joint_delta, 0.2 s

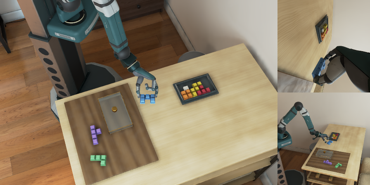R joints 25 37 128 -44 -64, 548 -252 92, 27 -72 -64, 93 36 0, 42, tips 15 8 124, 15 85 125, 7 43 68. Torso joints 618. Base. Camera 788 -967 1372, -19 48 -86, 94 34 -2

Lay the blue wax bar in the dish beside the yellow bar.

R438516452539509485t501503500i500496500m500500500 B500500500
